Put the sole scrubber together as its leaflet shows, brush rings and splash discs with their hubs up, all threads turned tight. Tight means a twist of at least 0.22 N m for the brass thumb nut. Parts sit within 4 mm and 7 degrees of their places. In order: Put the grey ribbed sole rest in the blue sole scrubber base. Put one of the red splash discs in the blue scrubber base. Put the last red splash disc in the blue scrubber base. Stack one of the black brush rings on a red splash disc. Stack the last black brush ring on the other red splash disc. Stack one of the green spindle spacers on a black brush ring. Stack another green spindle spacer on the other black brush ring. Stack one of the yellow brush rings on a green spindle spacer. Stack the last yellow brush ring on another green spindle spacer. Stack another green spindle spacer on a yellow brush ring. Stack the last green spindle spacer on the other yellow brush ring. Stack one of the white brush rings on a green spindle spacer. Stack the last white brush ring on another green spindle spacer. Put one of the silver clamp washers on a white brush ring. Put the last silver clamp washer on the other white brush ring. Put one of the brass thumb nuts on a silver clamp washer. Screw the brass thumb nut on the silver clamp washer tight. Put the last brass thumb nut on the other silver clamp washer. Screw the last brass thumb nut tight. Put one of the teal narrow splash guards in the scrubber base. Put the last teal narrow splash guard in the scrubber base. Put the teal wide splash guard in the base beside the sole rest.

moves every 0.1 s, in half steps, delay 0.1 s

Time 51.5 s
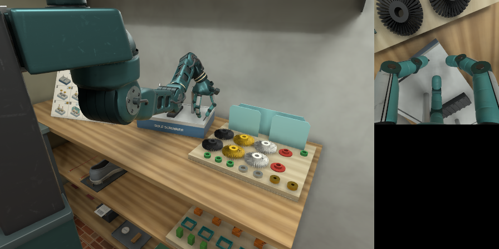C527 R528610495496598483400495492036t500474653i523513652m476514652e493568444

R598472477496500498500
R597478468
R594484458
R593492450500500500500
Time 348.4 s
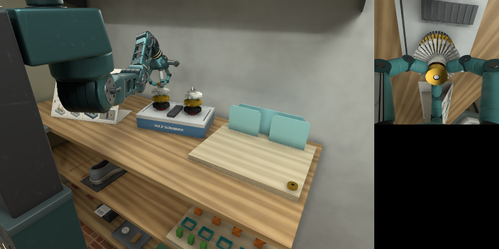C527 R471591536500600500446500416032t500476637i521512636m479512636e455565463

R502500501500464500500t500501499i498499499m502499499
Rt500504497i494496496m507496496
hold
Rt500507495i490495493m510494493
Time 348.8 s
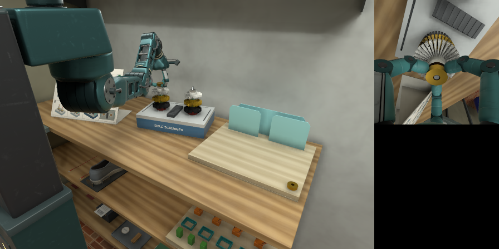C527 R471591536500600500460500408029t500478635i519511635m480512636e457566463

Rt500507496m510494493
R500498500500520500500i490495494
R500498500500548500500
R500496500500568500500
R500496500500574500500
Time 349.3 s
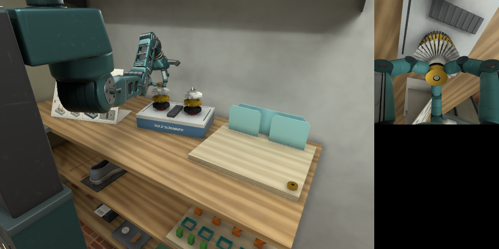C527 R471591536499600500440499420028t500478635i519511635m480512635e454563464

R500498500501572498500t500508495i489494493m512493492
R500496500501568498500t500509495i487493492m514492491
R500496500500554500500t500505497i492496495m508495495
R500496500500526500500t500501500i499499500m501500500
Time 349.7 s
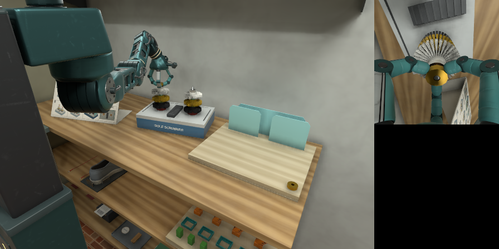C527 R471591536500600500408500462027t500479635i519511635m480512635e451550466

Rt500499500i501500500m499500500
Rt500498500i501501500m499501500
R500500500500500500500t500498499i501501499m498501499
Rt500498499i501501499
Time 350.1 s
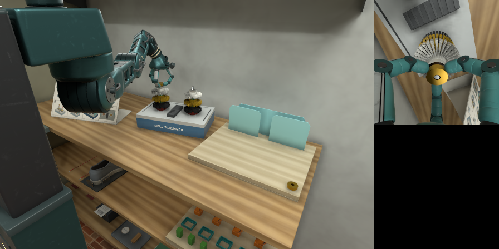C527 R471591536500600501405500468032t500476635i521512636m478513636e451549466

Rt500498500
hold
R500500500500488500500m501500500
R500500500500460500500t500499501i501501501m500500501
R501500498500438500500t500503501i498499501m503498501
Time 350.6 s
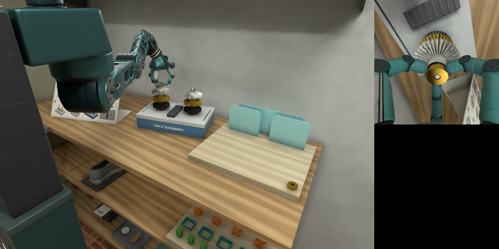C527 R471591536500600500408500461034t500475635i522513635m477513635e451554465

R501500498500432500500
R503500499500446500500t500501500i499500500m501500500
R502500501500472500500t500503498i495497497m505497497
Rt500506496i491495494m509495494
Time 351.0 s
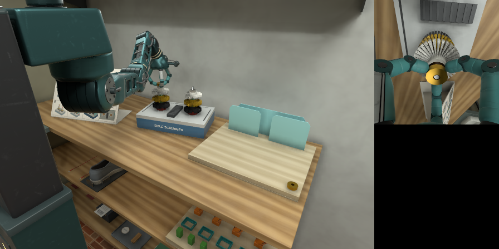C527 R471591536500600500433500426032t500476636i521512636m478512636e454563464

Rt500504498i494497497m506496497
Rt500505498i492496496m508496496
Rt500506497i490494494m510494494
R501498498500514500500t500507496i489494493m511494493
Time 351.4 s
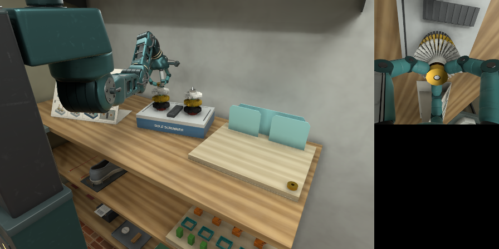C527 R471591536500600500434500425028t500479635i519511635m480512635e454563464

R501500498500540500500
R500500500500560500500i489494493m512493493
R498498499500566500500
R500498500500556500500
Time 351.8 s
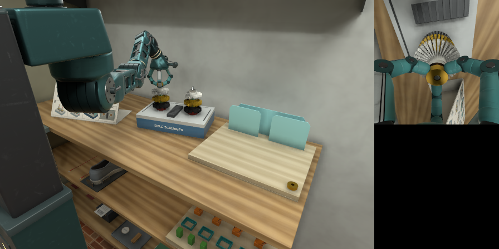C527 R471591536500600500410500456027t500479634i519511635m480511635e452554465

R500498500500530500500t500507496i488493492m512493492
hold
hold
hold
Rt500506497i490494494m510494494
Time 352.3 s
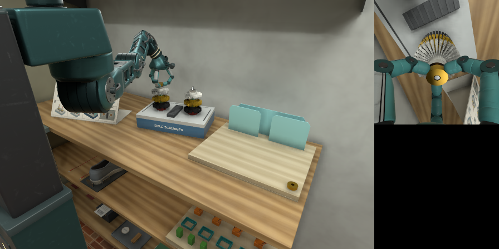C527 R471591536500600500405500468028t500479635i519511635m480511635e451549466

Rt500503498i494496496m507496496
Rt500501500i499499500m501499500
Rt500499500i501500500m499500500
Rt500499500m499501500
Rt500498499i501501499m499501499
Rt500497499i502501499m498501499
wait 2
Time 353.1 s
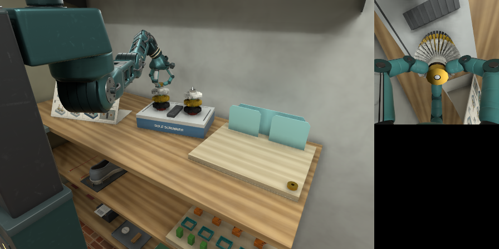C527 R471591536500600500405500468035t500475634i522513635m477513635e451549466

Rt500498501i501500501m500500501
Rm499500501
Ri501501501
Rt500499501i501501501
Rt500499501
Rt500499501m499500501
hold
R500498500500488500500
R500498500500462500500
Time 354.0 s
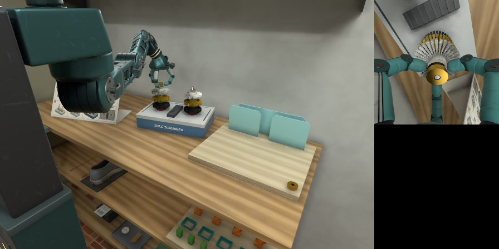C527 R471591536500600500406500465038t500472636i524514636m476514637e451550466

R501500498500440500500
R501500498500426500500t500504500i497498500m504498500
R502500501500408500500t500505500i496498500
R502500501500410500500m504498500
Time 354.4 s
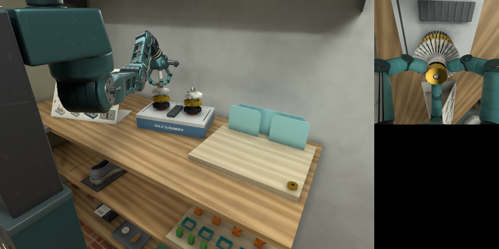C527 R471591536500600500440500420033t500475636i522513636m478513637e455563463

R503500499500446500500t500502499i497498499m503498498
Rt500504497i493496496m508495495
R500500500t500506496i491495494m510494493
Rt500506496m510494493
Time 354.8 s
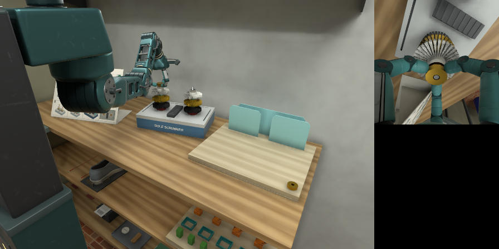C527 R471591536500600500460500408028t500478635i519511635m480512636e457566463

Rt500507496i491495494m511494493
R500498500502510501500
R500496500500538500500
R500496500500562500500
R500498500500572500500
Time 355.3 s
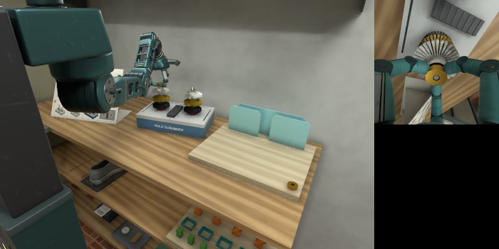C527 R471591536500600500444500417027t500478635i518511635m480512635e455564463

R500496500500572500500t500507496i490494494m513493492
R500496500501570498500t500509495i488493492m514492490
R500498500501564498500t500507496i490494494m512493493
R500496500500538500500t500502499i496498498m504498498
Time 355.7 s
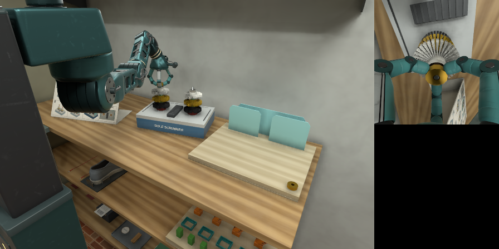C527 R471591535500600500409500458027t500478635i518511634m480511635e451552465

Rt500499500i501500500m499500500
R502498501500502500500t500499500i501501500m499501500
Rt500498499i501501499m498501499
Rt500497499i501501499m498501499
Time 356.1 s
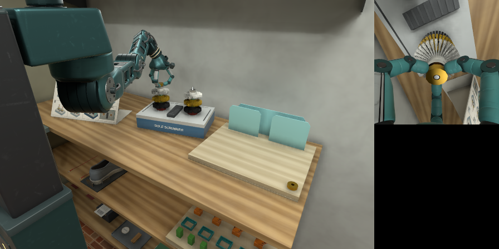C527 R471591536500600501405500468031t500477635i520512635m478513636e451549466

R500500500
Rt500499500
R500500500498494499500
R498500499498470499500
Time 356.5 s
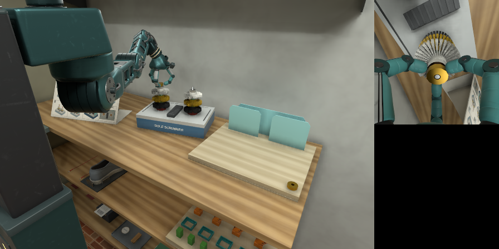C527 R471591536500600500405500468035t500474635i521512635m477513635e451549466

R498500499500444500500m501500500
R501502498500430500500t500502502i502501502m501500501
R503502499499414502500t500503502m503498501
R503500499499404502500m503498501
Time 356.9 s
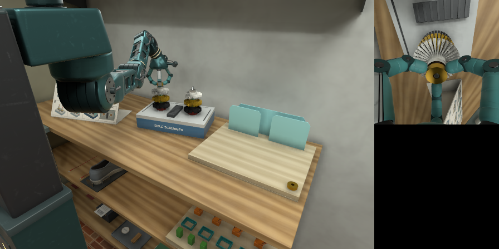C527 R470591536500600500428500430034t500475636i522513635m477513636e454563464

R502500501502434501500t500501500i498499500m501499500
R500500500502476501500t500504497i493496496m505497496
R501500498500496500500t500507495i488493493m510494493
Rt500509494i487492491m513493491
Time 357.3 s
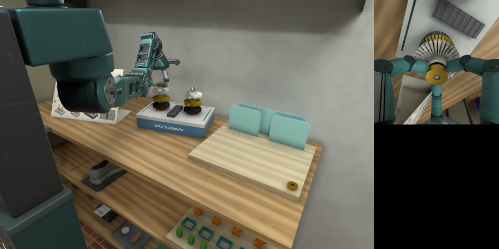C527 R471591536500600500460500408030t500477636i520512635m480512635e457566462

Rt500507496i490494494m510494494
R500496500500504500500m509495495
R500496500500528500500
R501498498500556500500
